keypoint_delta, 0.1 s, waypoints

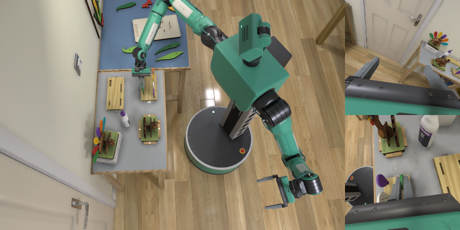R -175 1595 876, 3 79 -62, -100 0 -5, 5. L 429 1330 177, -88 45 -14, -25 -19 95, 110. Base. Camera 1734, 1 92 39, 100 -1 0

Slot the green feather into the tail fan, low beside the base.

R501449413493522534503522534 L500501500 B500500500
